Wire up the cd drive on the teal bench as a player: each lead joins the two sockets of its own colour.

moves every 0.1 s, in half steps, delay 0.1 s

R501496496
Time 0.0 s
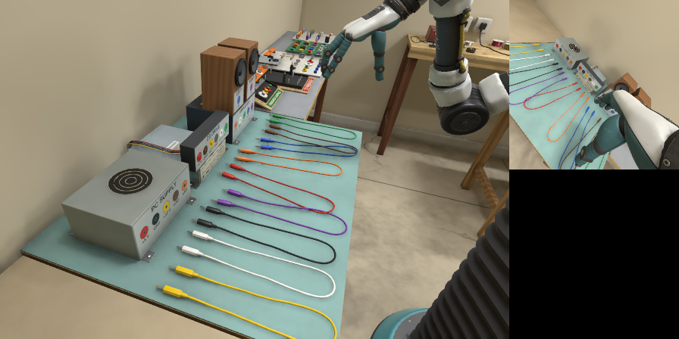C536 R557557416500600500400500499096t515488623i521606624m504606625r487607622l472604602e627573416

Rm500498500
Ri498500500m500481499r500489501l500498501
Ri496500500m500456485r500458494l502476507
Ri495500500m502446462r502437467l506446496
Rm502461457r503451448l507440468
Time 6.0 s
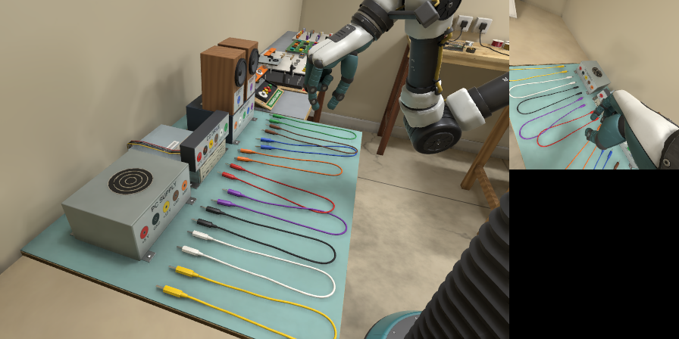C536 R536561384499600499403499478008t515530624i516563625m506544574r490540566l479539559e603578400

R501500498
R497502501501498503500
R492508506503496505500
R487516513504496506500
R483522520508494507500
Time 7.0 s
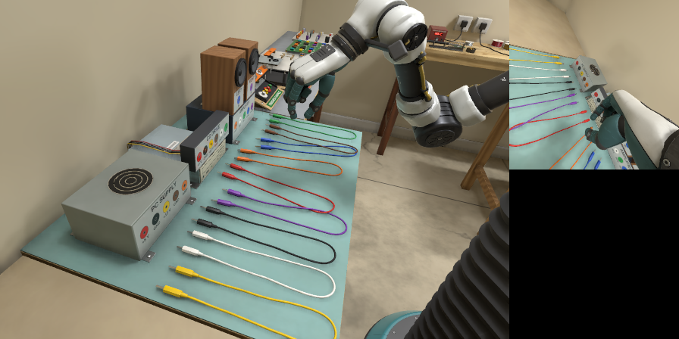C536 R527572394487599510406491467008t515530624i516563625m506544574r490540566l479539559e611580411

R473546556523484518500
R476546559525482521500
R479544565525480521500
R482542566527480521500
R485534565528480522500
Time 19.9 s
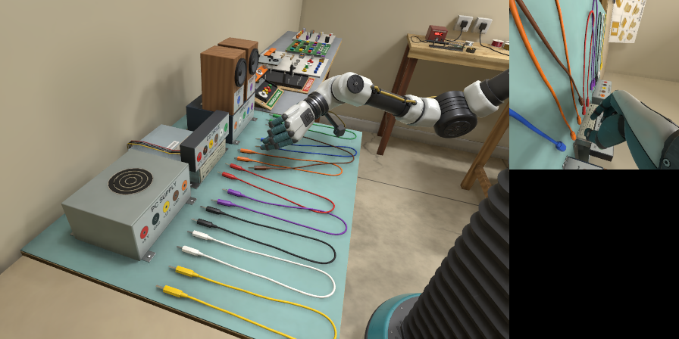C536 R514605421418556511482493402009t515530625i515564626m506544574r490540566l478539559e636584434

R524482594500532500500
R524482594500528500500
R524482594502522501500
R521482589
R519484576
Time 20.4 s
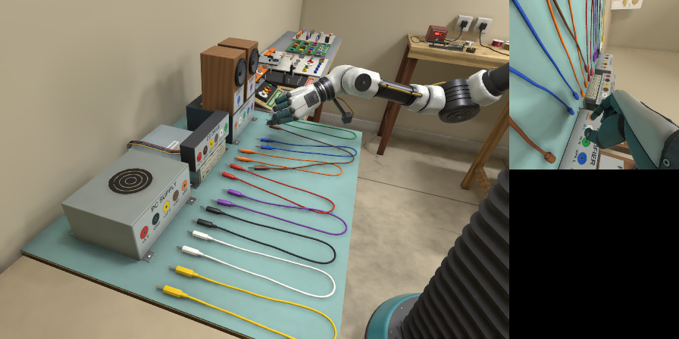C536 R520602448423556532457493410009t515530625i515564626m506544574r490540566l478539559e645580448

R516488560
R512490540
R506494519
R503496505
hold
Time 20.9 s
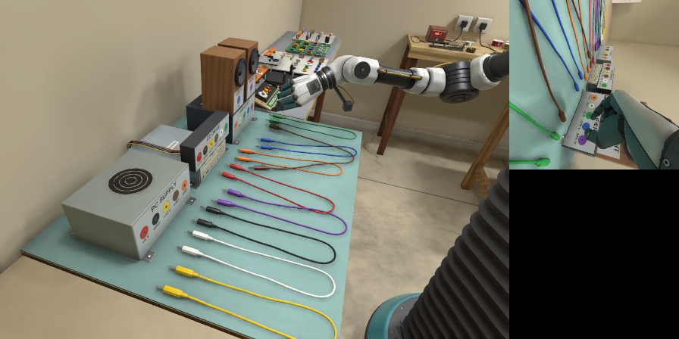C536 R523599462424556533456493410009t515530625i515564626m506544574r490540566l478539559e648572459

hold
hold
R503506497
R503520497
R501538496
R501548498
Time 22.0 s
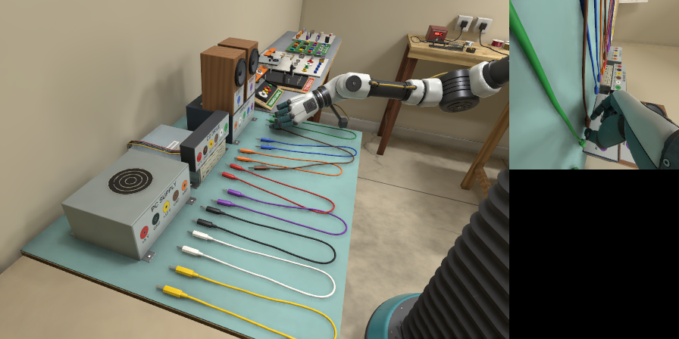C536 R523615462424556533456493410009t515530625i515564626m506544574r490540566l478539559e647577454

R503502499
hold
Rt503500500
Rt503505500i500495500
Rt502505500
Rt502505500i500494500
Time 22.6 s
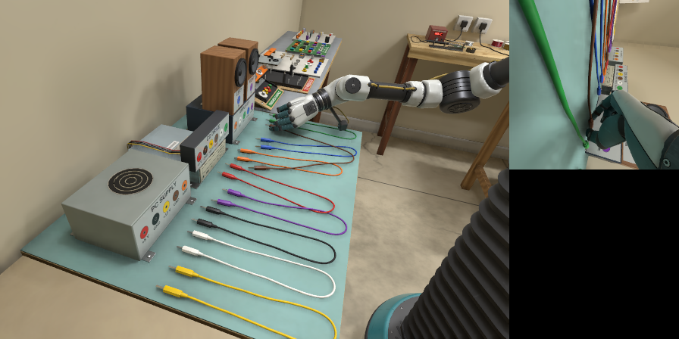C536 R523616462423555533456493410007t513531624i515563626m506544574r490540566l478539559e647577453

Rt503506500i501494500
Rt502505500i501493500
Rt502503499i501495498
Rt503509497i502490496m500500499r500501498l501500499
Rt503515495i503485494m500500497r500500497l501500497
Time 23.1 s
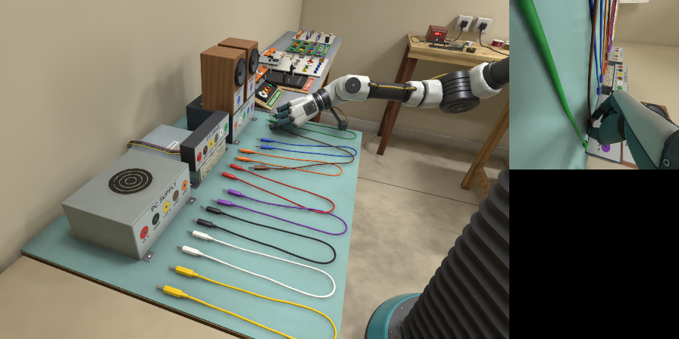C536 R523616462423555533456493410001t513535625i516558627m506544574r490540566l478539559e647577453

Rt503516494i503483493r500500497
Rt503516494i503483493m500500497r500500497l501500497
Rm500500497r500500497
Rm500500497r500500497l501501498
Rm500500497r500500497l500500498
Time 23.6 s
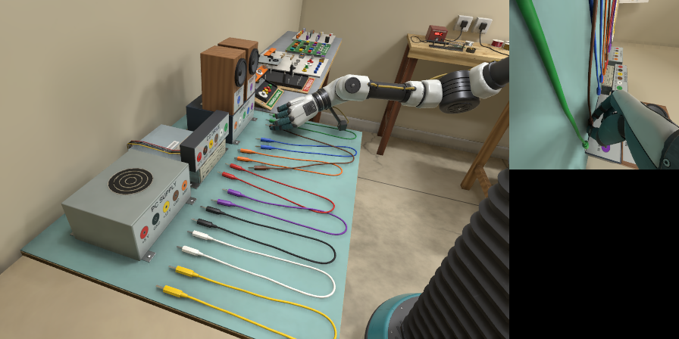C536 R523616462423555533456493410000t514537624i516557626m506544570r490540562l479539556e646577453

hold
R503498499t503515495m500500497r500501497l500501498
R504486499
R503470497m500500497
R501460484500498500500t503513496i502485495m500500497r499501499l500501499
R501462465500496500500t502509498i501490497m500501498
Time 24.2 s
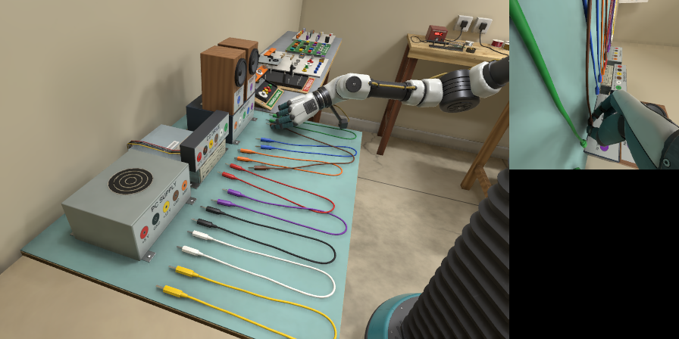C536 R523613462424556533456493410000t514536624i517557626m506544565r490541557l479540552e647576454

R499476439500488500500t502507498i501492497r500502499
R494488418500480500500m500500501
R490494402500472500500r500501500
R490496396500468500500i500492498l500500501
R491498394500468500500t501509497i500491497
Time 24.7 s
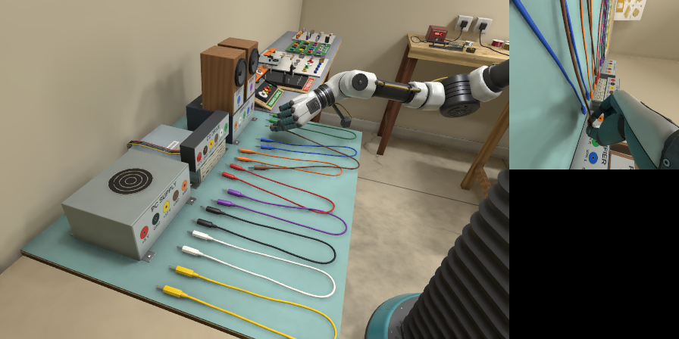C536 R522609445420556522469493405000t514535624i517557626m506545564r490543556l479541551e645579450

R490498396500472500500
R492508405498482499500t502508498
R494518422i501492498
R497528451
R501528477
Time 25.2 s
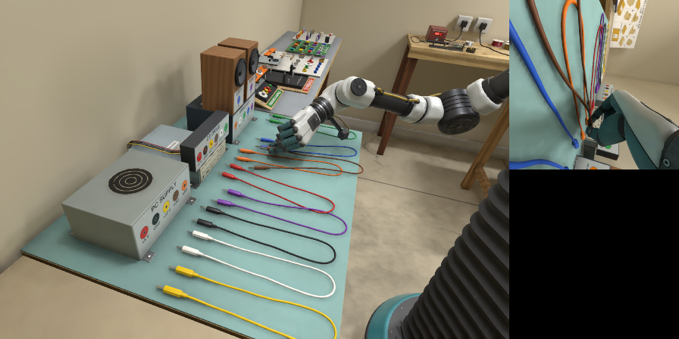C536 R519611420417556506488493401001t514535624i516557626m506545564r490543557l478541552e640585436

R502518494
R503506499
R502498501
hold
hold
hold
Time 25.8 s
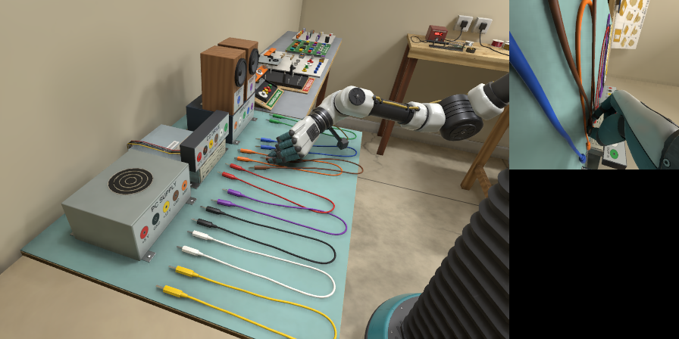C536 R519615417417556506488492401000t514536624i516557626m506545564r490543557l478541552e639587432

Rt501504499i501495499
Rt500499500i500499500
Rt500498500i500502500
Rt500496500i499504499
Rt501494500i499508499m500500502r500499502l500500502
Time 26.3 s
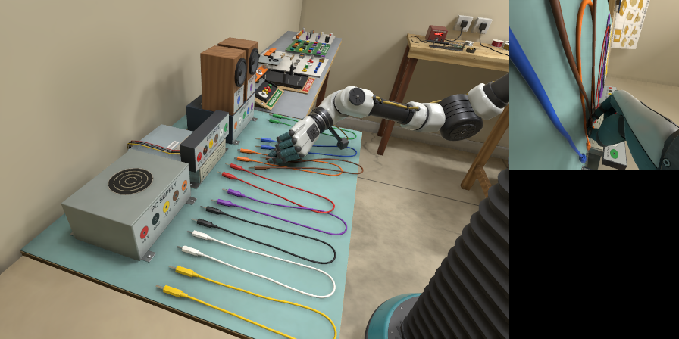C536 R519616417417556506487492401003t513534624i516559627m506545564r490543557l478541552e639587433

Rt502493500i499506499m500498504r500498503l500499504
Rt503494500i500503500m500499503r500497504
Rt503495500i500499500m500498505r500497504l501498503
Rt503499501m500500507r500500506l501499504
Rt503506499i501494498m500501505r500501504l501499503
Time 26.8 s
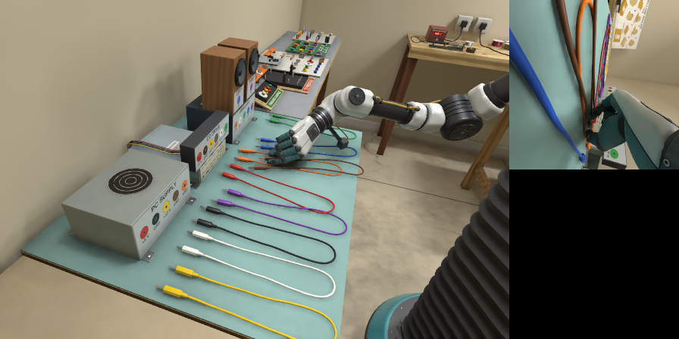C536 R519615417417556506487492401011t513528624i515564626m506542570r490539562l478539557e639587433

R503490499t503512498i502489497m500501500r500502500l500500499
R501478498t503516496i502487496m500500497r500500497l501500497
R501460504i501492497m500500497r500500497
R499448516500502500500t500502500i499500500m500500497r500500497l501501498
R498448539500506500500t500499501i500502501m500500497r500500497l500500498
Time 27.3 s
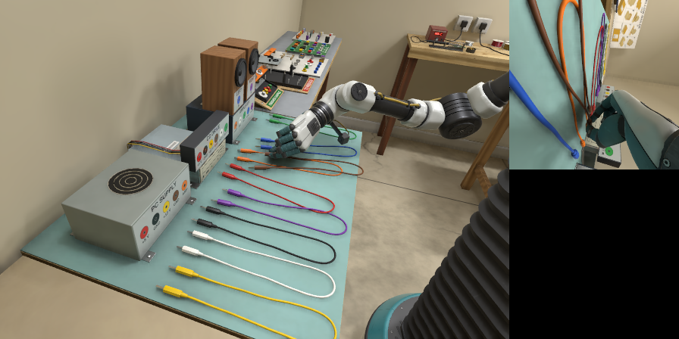C536 R519611418417556506487493401000t516536623i516557624m507543570r490540562l479539556e639586434

R493454565500508500500t500498501i500502501m500500497r500501498l500501498
R493464578500508500500t500499500i500500501m500500499l500501499
R492468580t500495501i499504501m500500507r500500506l500499505
R493474565
R495478547502502501500
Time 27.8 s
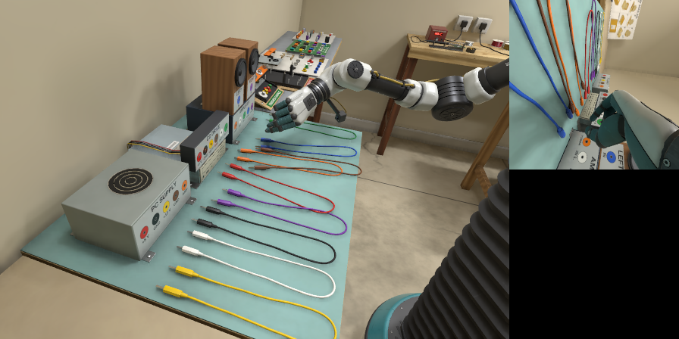C536 R516601436418556511482493402005t515532624i516561625m507543571r490540563l479539557e638579445

R500486525
R501492511
R501496503
hold
hold
R503506499
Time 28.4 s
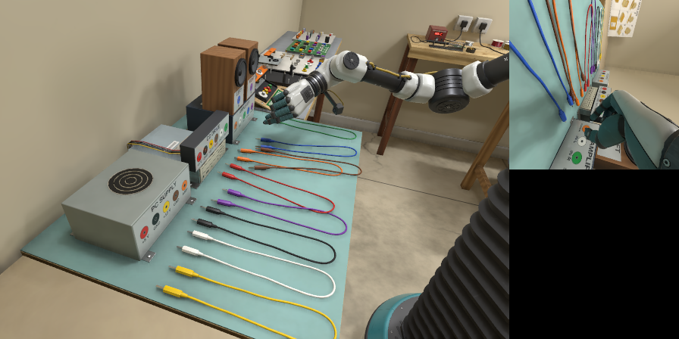C536 R516600441418556512481493402008t515530625i515563626m507543574r490540566l479539559e637575449

R503520497499498502500
R503538497
R503548499
R503550499
R503546499
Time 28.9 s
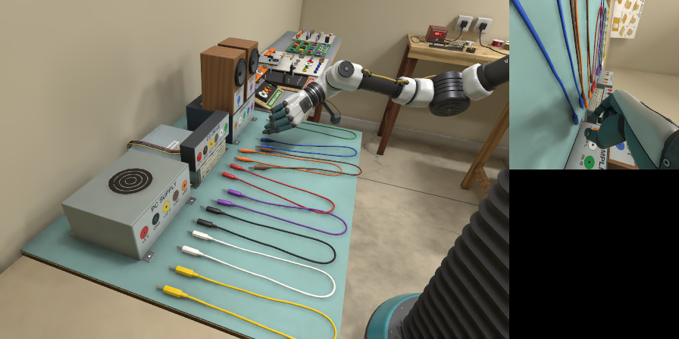C536 R516609441418556511482493402008t515530625i515563626m507543574r490540566l479539559e637577448

R503534497
R503522499
R503508499
hold
Rt502500500
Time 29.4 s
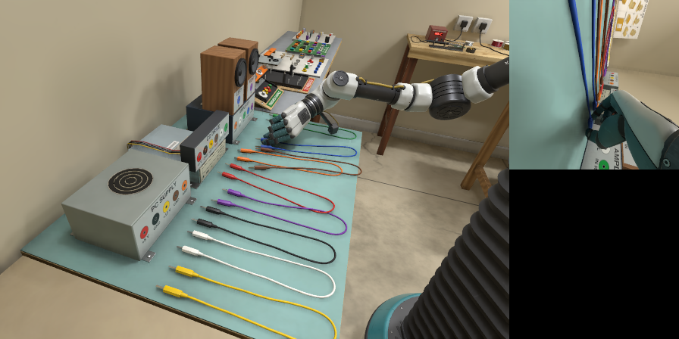C536 R516616441417555511482493402008t513530624i515563626m507543574r490540566l479539559e636578445

hold
Rt503506500i501494500
Rt502505500
Rt502506500i500494500
Rt502506500i501493500
Rt502502499i500497499
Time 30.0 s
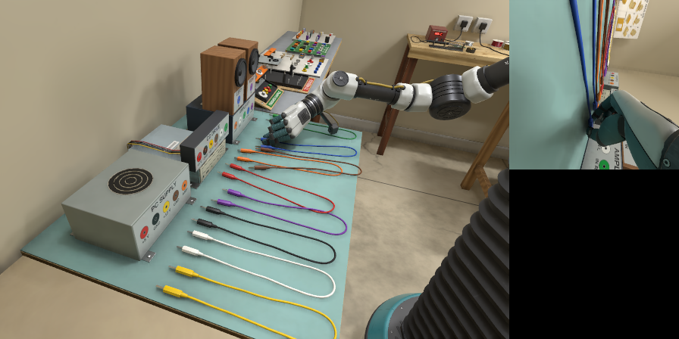C536 R516616441417555511482493402002t513534625i516558626m507543574r490540566l479539559e636578445

Rt503507498i502492497m500500499r500500499
Rt503513495i502487494m500500497r500500497l501501498
Rt503517494i503483493
Rm500500497r500500497l501500497
Rm500500497r500500497l500500498
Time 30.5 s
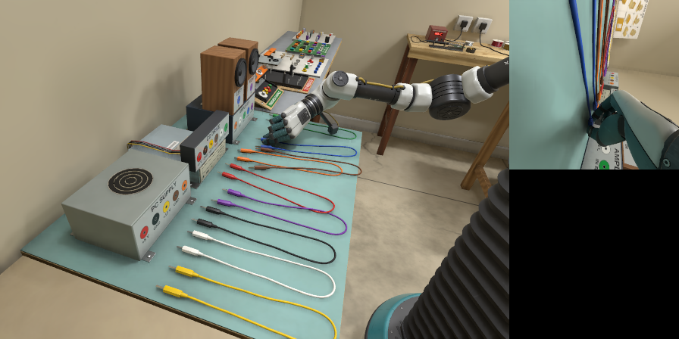C536 R516616441417555511482493402000t513536624i516557626m507544572r490541563l479539558e636578445

Rm500500497l500500498
Rm500500497r500500497l500500498
hold
Rm500500497r500500497l500501498
R503496499
R503486499m500500497r499501498l500501498
R502472501
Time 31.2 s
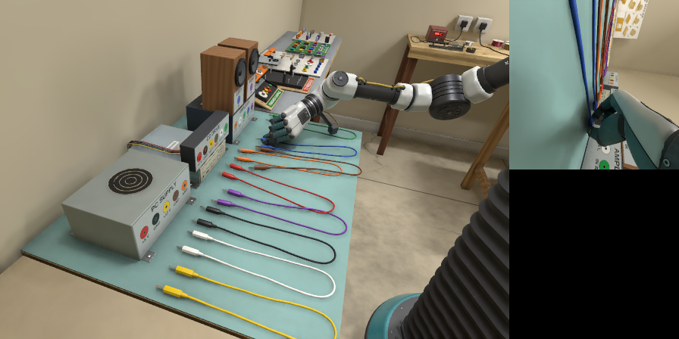C536 R516616441417555511482492402000t513536624i516557626m507544566r491540558l479540553e636578445

R501456509500504500500t503511497i502488496m500501498l500501499
R501450522500508500500t502506498i501492497r500501499l500501499
R498458544500514500500t502507498r500502499
R494472563500518500500r500501500
R491480573500518500500i501493498l501500501
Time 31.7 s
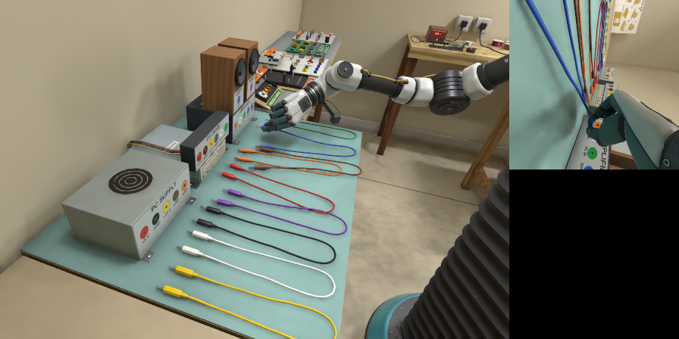C536 R515607447418556515477493403001t514535624i516556625m507545564r490542556l478542551e637576449

R489484570502512501500
R487488551
R485490531500502500500
R490494511
hold
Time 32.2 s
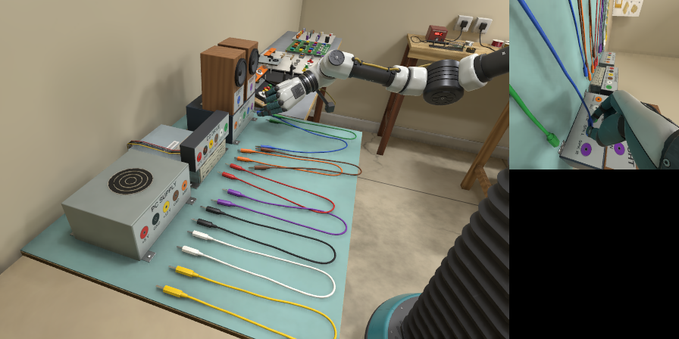C536 R512604462420556523468493406001t514535624i516557626m507545563r490542557l479542552e633570452

hold
hold
hold
R499496497501500498500
R494496498499500496500
R492494497
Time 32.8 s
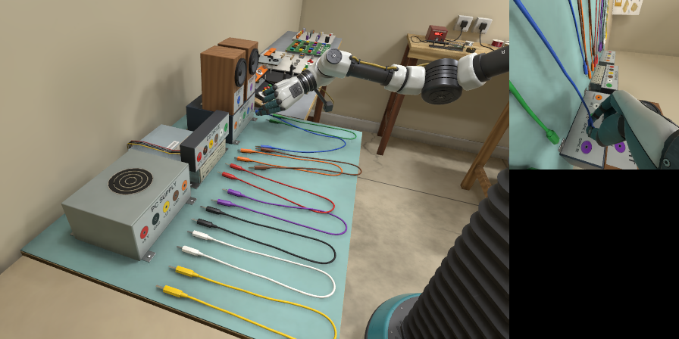C536 R511604463421556523468493406001t514535624i516557626m507545563r490542557l479542552e631570451

R494494500
R496496501
R496496501
hold
hold
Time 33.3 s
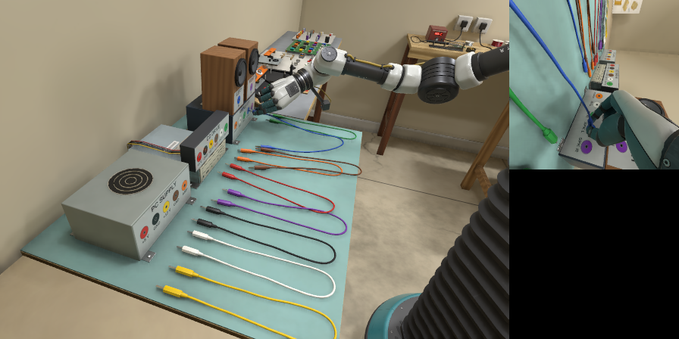C536 R509604463421558522468493406001t514535624i516557626m507545563r490542557l479542552e628568450

hold
R498494499
R496494501
hold
Rt501509498i502490497
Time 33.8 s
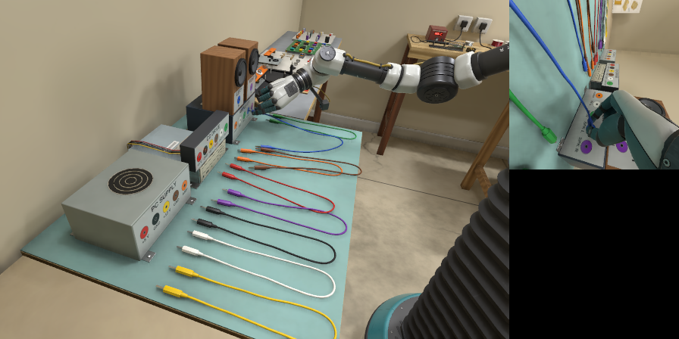C536 R508604463422558522468493406001t514535624i516557626m507545563r490542557l479542552e627568449

Rt501511497i502489496l500500499
Rt501512496i502487495r500501499
Rt501514496i502486495
Rt502518494i503483493
Rt502520493i503481492
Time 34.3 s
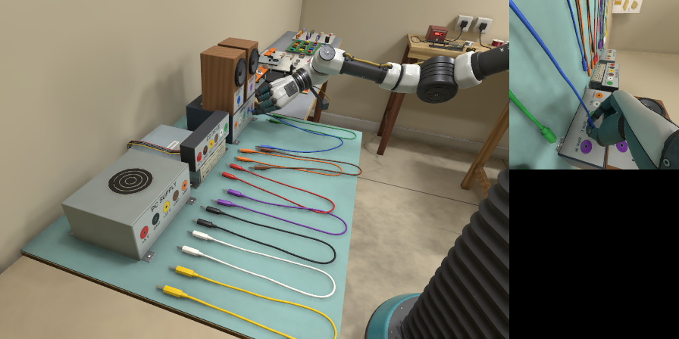C536 R508604463422558522468493406000t514535624i516556625m507545563r490543556l478542551e626568449

R498494499t502520492i503480491m500500499
R497494501
R496494501
R498496499
hold
